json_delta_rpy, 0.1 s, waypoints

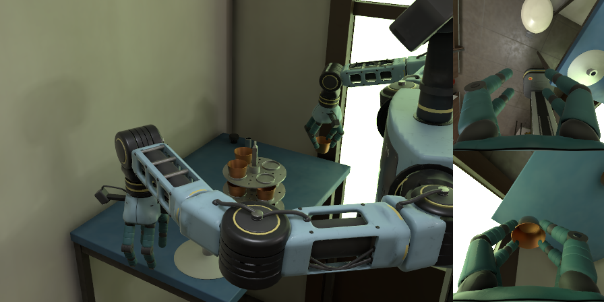R 239 -595 115, 5 -14 -99, 94 34 0, 32, tips 19 -24 130, 19 24 131, -19 24 130, -19 -24 130. L 552 149 202, 0 0 -100, 0 -100 0, 49, tips 19 33 131, 19 -32 131, -19 -32 131, -19 32 131. Base. Camera 247 927 825, 17 -88 -45, -98 -19 0

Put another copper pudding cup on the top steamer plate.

{"right": {"position": {"x": 63.1, "y": 147.2, "z": 68.2}, "rotation": {"roll": 0.3, "pitch": 0.0, "yaw": 23.7}, "grip": 0.15, "thumb": {"thumb_x": -0.2, "thumb_y": 6.9, "thumb_z": -1.7}, "index": {"index_x": 0.0, "index_y": -12.5, "index_z": -3.4}, "middle": {"middle_x": 0.0, "middle_y": -11.5, "middle_z": -3.2}, "ring": {"ring_x": 0.0, "ring_y": 12.3, "ring_z": -3.3}}, "left": {"position": {"x": 0.8, "y": 0.4, "z": -0.7}, "rotation": {"roll": -0.1, "pitch": -0.1, "yaw": 0.0}, "thumb": {"thumb_x": 0.0, "thumb_y": -0.6, "thumb_z": -0.4}, "index": {"index_x": 0.0, "index_y": -0.4, "index_z": 0.0}, "middle": {"middle_x": 0.0, "middle_y": -0.2, "middle_z": 0.3}, "ring": {"ring_x": 0.0, "ring_y": 0.4, "ring_z": 0.0}}, "base": {"forward": -0.2, "left": -0.1, "turn_left": 0.0}}
